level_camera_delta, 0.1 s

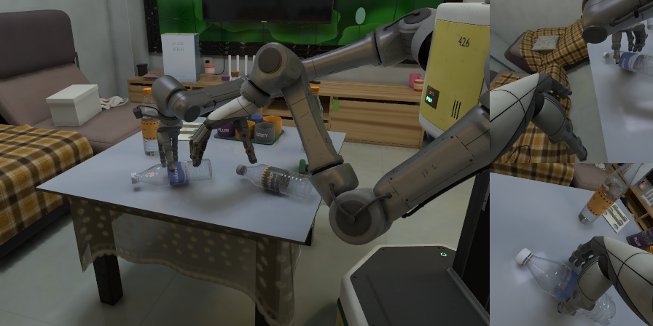R -227 465 1043, 8 97 -24, -28 25 93, 80, tips 11 2 134, 25 99 136, 6 98 135, -11 99 131. L -44 338 800, 0 100 0, 100 0 2, 104, tips 9 10 133, 25 -112 135, 6 -113 135, -11 -113 131. Base. Camera 1022, 0 40 92, 100 0 0

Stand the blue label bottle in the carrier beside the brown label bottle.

R502521496500501501493t501504500i500496500m500495500r500495500 L500500500500500500500 B500500500
